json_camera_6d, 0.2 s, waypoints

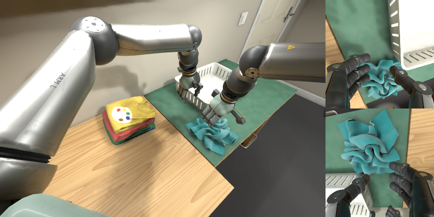R 221 38 611, -4 52 85, -84 44 -31, 37, tips 0 -28 145, 23 27 147, 0 27 147, -23 27 147. L 141 -62 703, 20 60 77, 91 -40 7, 38, tips 0 28 145, 23 -27 147, 0 -27 147, -23 -27 147. Base. Head 16 45. Camera 609, 0 -70 -71
{"right": {"position": [0.221, 0.038, 0.611], "rotation": [0.539, 0.730, -0.420, -0.842, 0.443, -0.309], "gripper": 0.037, "thumb": [0.000, -0.028, 0.145], "index": [0.023, 0.027, 0.147], "middle": [0.000, 0.027, 0.147], "ring": [-0.023, 0.027, 0.147]}, "left": {"position": [0.141, -0.062, 0.703], "rotation": [-0.354, -0.693, 0.628, 0.913, -0.401, 0.072], "gripper": 0.038, "thumb": [0.000, 0.028, 0.145], "index": [0.023, -0.027, 0.147], "middle": [0.000, -0.027, 0.147], "ring": [-0.023, -0.027, 0.147]}, "base": [0.000, 0.000, 0.000], "head": [0.279, 0.785]}

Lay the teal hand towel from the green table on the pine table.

{"right": {"position": [0.229, 0.061, 0.598], "rotation": [0.633, 0.654, -0.415, -0.773, 0.507, -0.380], "gripper": 0.039, "thumb": [0.000, -0.030, 0.145], "index": [0.023, 0.027, 0.147], "middle": [0.000, 0.027, 0.147], "ring": [-0.023, 0.027, 0.147]}, "left": {"position": [0.136, -0.045, 0.692], "rotation": [-0.376, -0.681, 0.628, 0.913, -0.387, 0.128], "gripper": 0.040, "thumb": [0.000, 0.030, 0.145], "index": [0.023, -0.028, 0.147], "middle": [0.000, -0.028, 0.147], "ring": [-0.023, -0.027, 0.147]}, "base": [0.000, 0.000, 0.000], "head": [0.278, 0.786]}
